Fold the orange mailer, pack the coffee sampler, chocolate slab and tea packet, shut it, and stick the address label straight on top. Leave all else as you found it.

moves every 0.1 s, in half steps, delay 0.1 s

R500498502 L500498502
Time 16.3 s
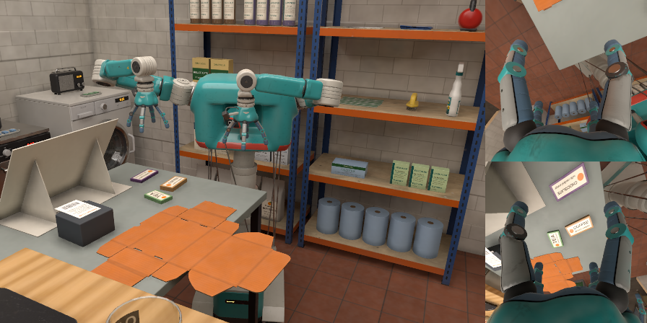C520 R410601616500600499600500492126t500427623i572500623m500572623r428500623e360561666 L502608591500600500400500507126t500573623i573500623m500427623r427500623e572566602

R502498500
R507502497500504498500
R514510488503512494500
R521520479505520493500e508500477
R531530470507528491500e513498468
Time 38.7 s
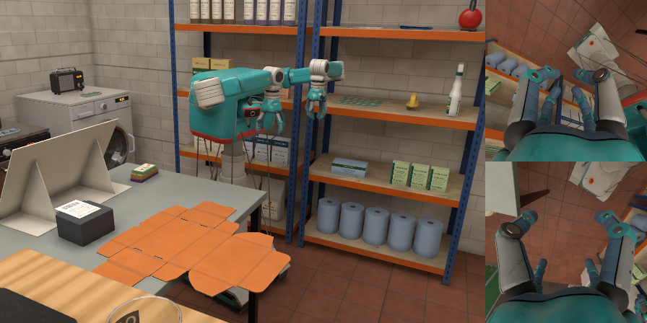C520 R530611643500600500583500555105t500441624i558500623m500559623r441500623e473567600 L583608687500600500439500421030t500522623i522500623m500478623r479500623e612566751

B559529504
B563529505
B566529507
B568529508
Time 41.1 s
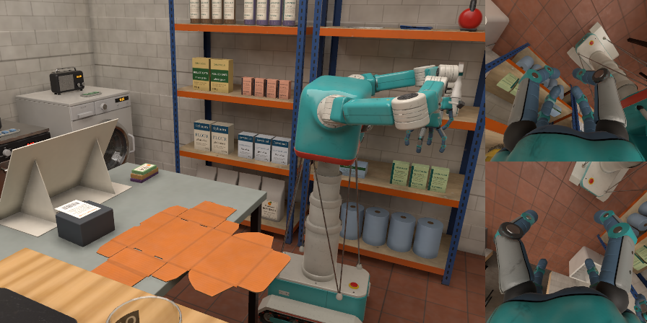C520 R663611597500600500563500577105t500441624i558500623m500559623r441500623e620567540 L700608655500600500465500406030t500522623i522500623m500478623r479500623e709566725

B505529476
R496496499 B505528469
B505527467
L500498500 B506526461
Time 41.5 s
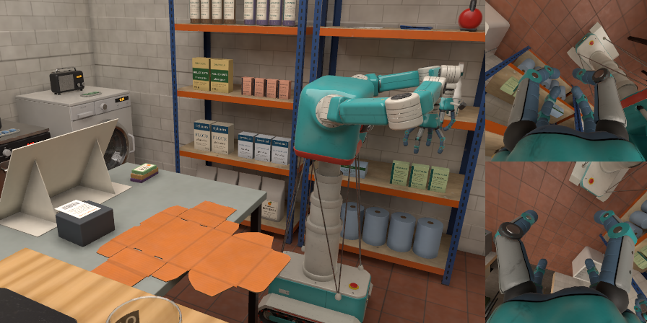C520 R660611594500600500567500574105t500441624i558500623m500559623r441500623e614567539 L700608650500600500460500408030t500522623i522500623m500478623r479500623e712566720

B506525455
R498498500 B506524448
B505522446
B505520443
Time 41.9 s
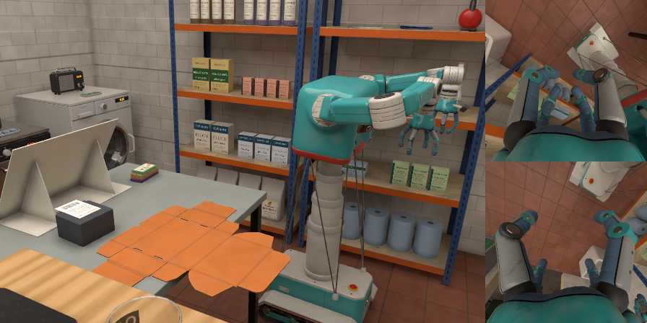C520 R652611589500600500575500566105t500441624i558500623m500559623r441500623e601567539 L698608640500600500451500413030t500522623i522500623m500478623r479500623e718566708

B506519439
B506517435
R498498498 L500498498 B505515428
B505513426
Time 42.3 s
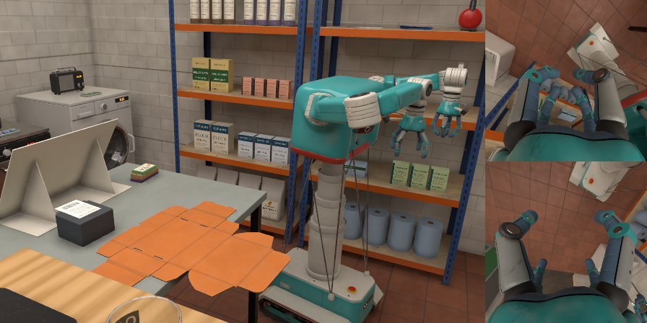C520 R641611582500600500584500554105t500441624i558500623m500559623r441500623e583567540 L694608625500600500438500422030t500522623i522500623m500478623r479500623e724566689

B505510427
L500498500 B505508423
B506505420
B506502420
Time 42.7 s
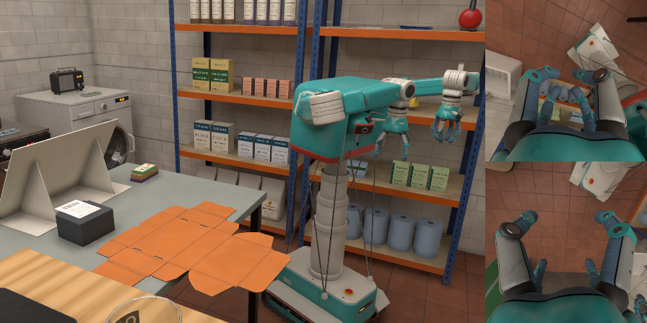C520 R623611576500600500593500536105t500441624i558500623m500559623r441500623e558567547 L684608608500600500423500436030t500522623i522500623m500478623r479500623e727566664

B507500418
B508497417
B508494417
B509491417
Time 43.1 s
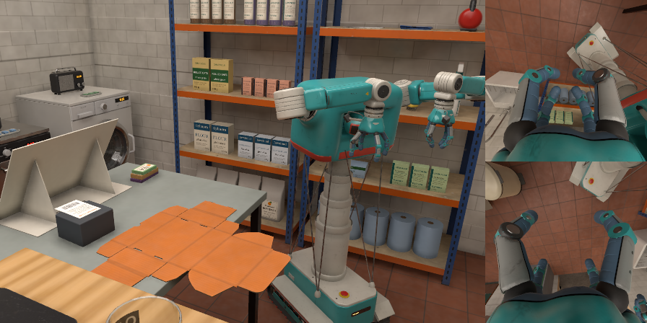C520 R603611574500600500599500513105t500441624i558500623m500559623r441500623e532567561 L669608590500600500410500456030t500522623i522500623m500478623r479500623e724566635

L498498500 B509488420
B510485425
B510482430
B510479433
